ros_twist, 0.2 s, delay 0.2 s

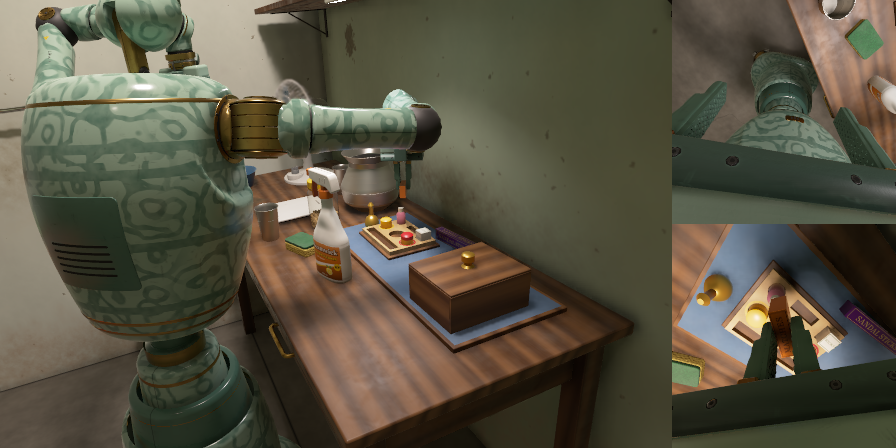R 541 -407 150, 0 0 -100, 7 -100 0, 16. L 340 78 389, 0 0 -100, 0 -100 0, 110. Base. Camera -656 -639 560, 86 32 -39, 31 -95 -9

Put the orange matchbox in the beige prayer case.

right_twist: {linear: {x: -0.045, y: -0.035, z: -0.025}, angular: {x: 0.00, y: 0.00, z: 0.67}}
right_gripper: {position: 0.013}
left_twist: {linear: {x: 0.000, y: 0.000, z: 0.000}, angular: {x: 0.00, y: 0.00, z: 0.00}}
left_gripper: {position: 0.110}
cmd_vel: {linear: {x: 0.000, y: 0.000}, angular: {z: 0.00}}
